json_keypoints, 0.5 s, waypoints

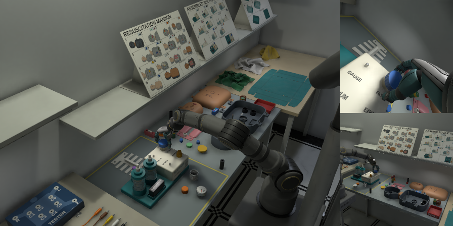R 607 4 118, -2 0 -100, 100 -9 -2, 59, tips 13 3 105, 20 75 105, 5 75 105. Base. Camera -68 885 1018, 49 -68 -55, -81 -58 0
{"arm": {"points": [609.4, 3.8, 237.7, 567.3, 7.5, 118.6, 645.9, 0.5, 116.8], "thumb": [13.1, 3.4, 104.7], "index": [20.5, 75.0, 105.5], "middle": [5.5, 74.8, 105.1]}, "base": [0.0, 0.0, 0.000]}

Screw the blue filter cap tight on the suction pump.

{"arm": {"points": [608.9, 4.1, 243.2, 593.6, -27.9, 123.2, 624.7, 36.1, 123.3], "thumb": [13.1, 7.4, 104.7], "index": [20.5, 71.0, 105.5], "middle": [5.5, 69.8, 105.1]}, "base": [0.0, 0.1, 0.000]}
